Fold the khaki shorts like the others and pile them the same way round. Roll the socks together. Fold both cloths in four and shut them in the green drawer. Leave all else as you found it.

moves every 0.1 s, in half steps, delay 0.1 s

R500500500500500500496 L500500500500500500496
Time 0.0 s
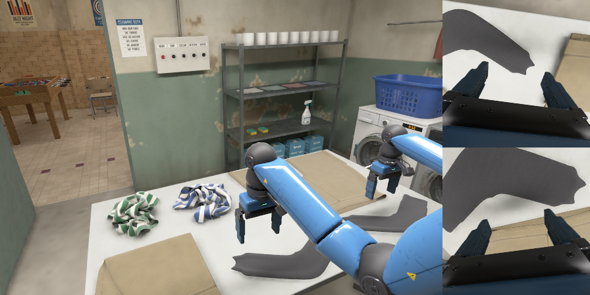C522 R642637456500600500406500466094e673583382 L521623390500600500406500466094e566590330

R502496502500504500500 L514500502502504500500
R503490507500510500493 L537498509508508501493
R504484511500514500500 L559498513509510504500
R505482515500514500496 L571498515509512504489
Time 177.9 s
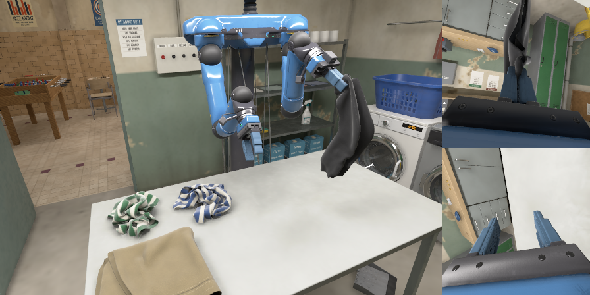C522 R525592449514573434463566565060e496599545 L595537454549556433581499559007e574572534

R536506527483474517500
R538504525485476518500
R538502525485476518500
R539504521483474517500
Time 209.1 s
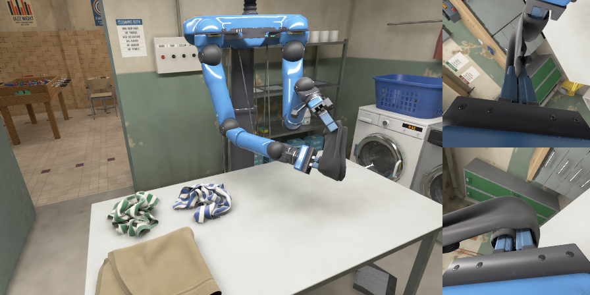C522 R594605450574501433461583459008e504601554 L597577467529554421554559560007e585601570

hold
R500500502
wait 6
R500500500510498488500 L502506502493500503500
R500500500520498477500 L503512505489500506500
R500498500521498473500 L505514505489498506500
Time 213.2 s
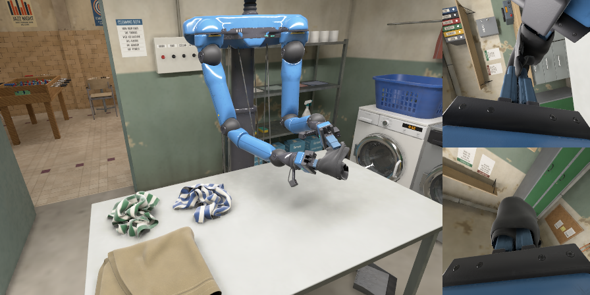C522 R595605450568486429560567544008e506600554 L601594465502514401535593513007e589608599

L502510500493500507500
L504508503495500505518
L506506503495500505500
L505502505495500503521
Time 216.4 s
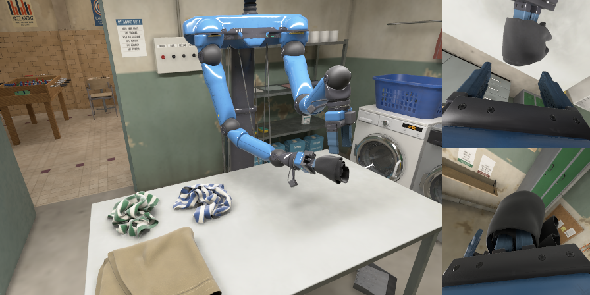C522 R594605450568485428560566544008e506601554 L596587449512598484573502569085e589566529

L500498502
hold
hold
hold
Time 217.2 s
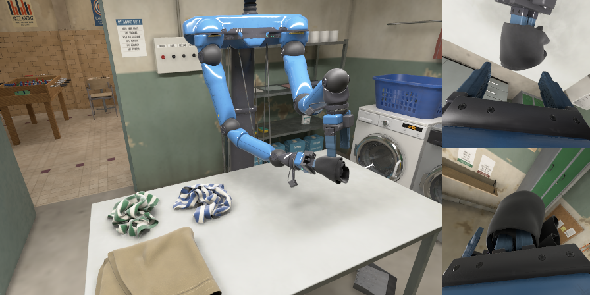C522 R594605450568485429560566544008e506601554 L594590450513598486573500568091e588568530

L498536510
L500540502500500500500
L503544496
L503544496
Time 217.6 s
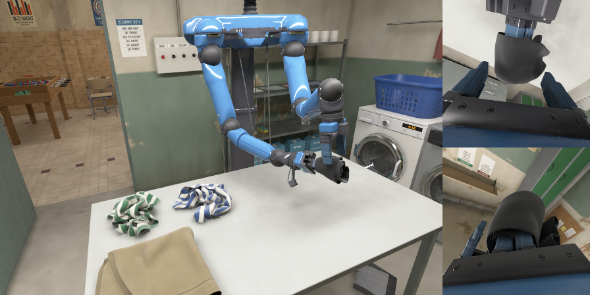C522 R594605450568485429560566544008e506601554 L594598453514598485573500569094e587574534

L503542496
L503540496
L501530496
L500522498
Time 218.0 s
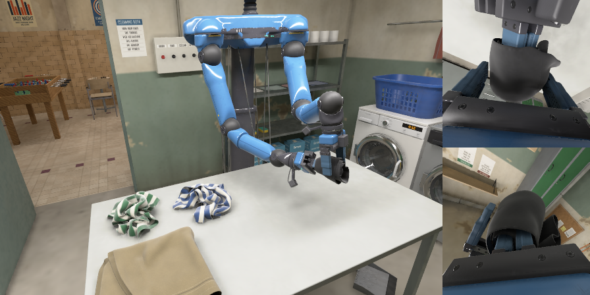C522 R594605450568485429560566544008e506601554 L595608452514598486573500569094e588576536

L500512498
hold
hold
hold
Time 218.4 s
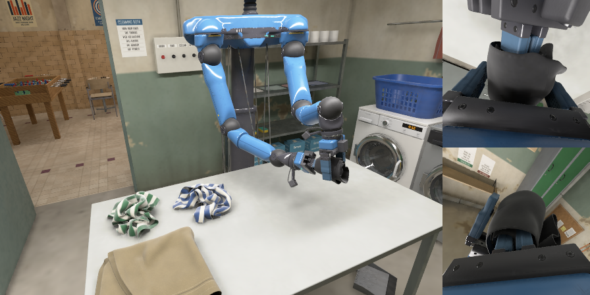C522 R594605450568485429560566544008e506601554 L595611451514598486573500569094e588576536

L500500502500500500497
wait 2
L500498500500500500496
hold
L500500500500500500497
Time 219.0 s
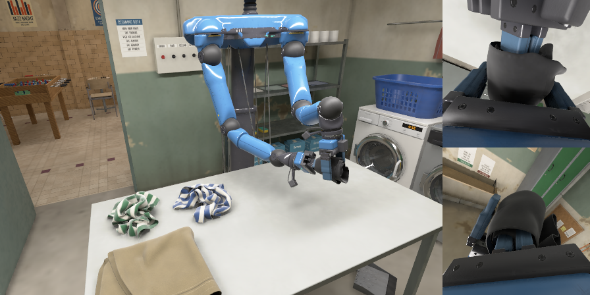C522 R594605450568485429560566544008e506601554 L595611451514598486572500569090e588577536

hold
L500498502500500500497
hold
L500500500500500500497
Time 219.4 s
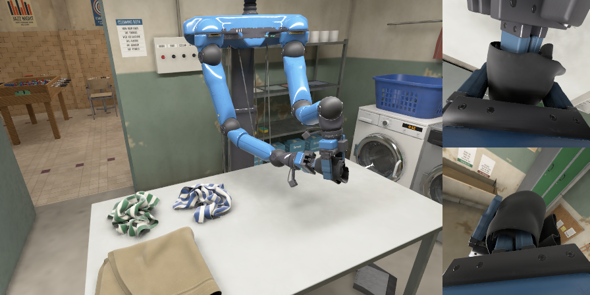C522 R594605450568485429560566544008e506601554 L595611451514598486572500569084e588576536

L500500500
L500498500500500500497
hold
hold
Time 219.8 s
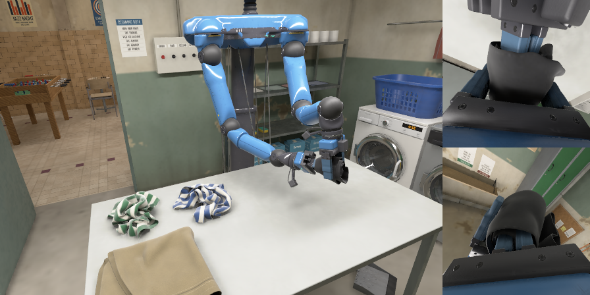C522 R594605450568485429560566544008e506601554 L595611451514598486572500569078e588576536

L500500502500500500497
hold
L500500500500500500497
hold
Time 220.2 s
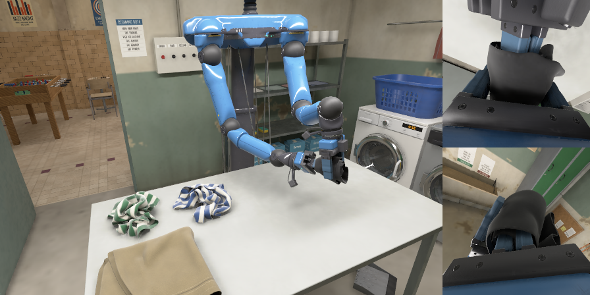C522 R594605450568485429560566544008e506601554 L595611451514598486572500569073e588576536

L500498502500500500497
hold
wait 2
R497500504
R493500505
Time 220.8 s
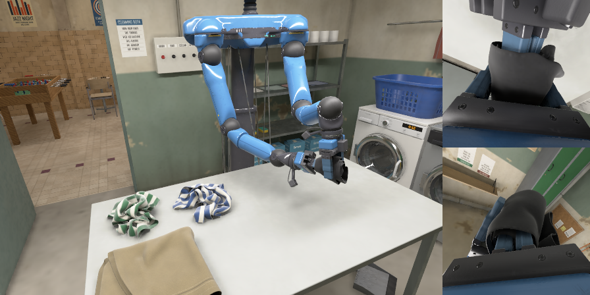C522 R594605450568485429560566544008e506601555 L594611451514598486572500569071e588576536

R491500506
R490500508498500498500 L502500500500500500497
R492500509 L502500500500500500496
R492502509 L500500500500500500509
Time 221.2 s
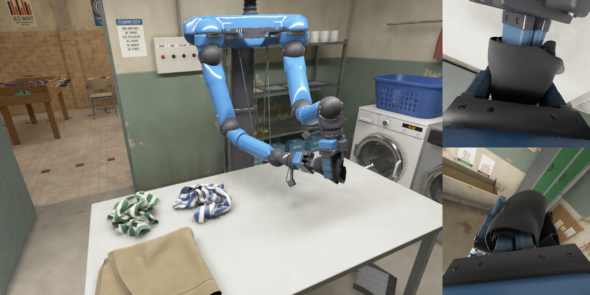C522 R593605452568485429561566544008e504601556 L595611451514598486572500569070e588576536

R492502509
R490500508 L500498500
R491500506 L500498500500500500497
R493500507
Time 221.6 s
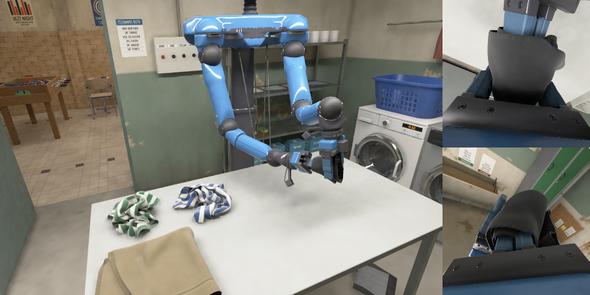C522 R591606454568484429561566544008e503602558 L595611451514598486572500569069e588576536

R495500507
R495500505
L500498502500500500509
L500498502500500500497
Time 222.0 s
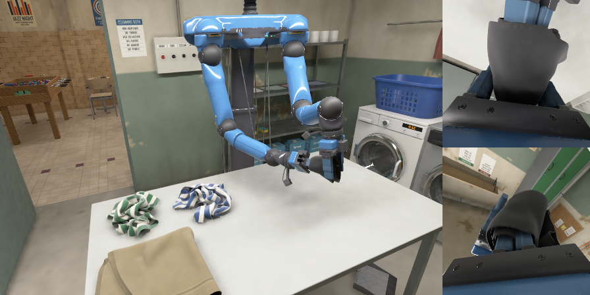C522 R590606455568484429561566544008e502603559 L595611451514598486572500569065e588576536

L500500500
L500500500500500500497
hold
L500500500500500500497
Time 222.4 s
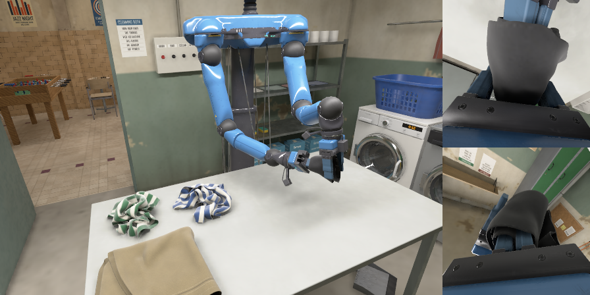C522 R590606455568484429561566544008e502603559 L595611451514598486572500569062e588576536

hold
L500498502500500500497
hold
hold
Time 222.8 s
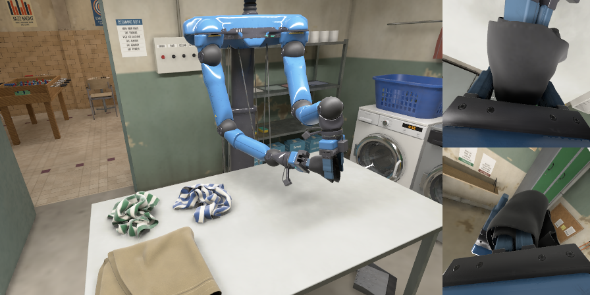C522 R590606455568484429561566544008e502603559 L595611451514598486572500569064e588576536

L502500500500500500497
hold
L500500500500500500497
hold
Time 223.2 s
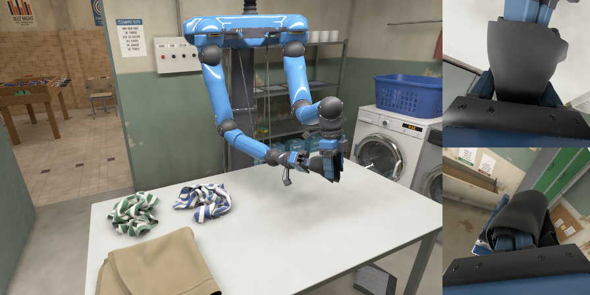C522 R590606455568484429561566544008e502603559 L595611451514598486572500569062e588576536

hold
L502498502500500500497
L500498502500500500497
hold
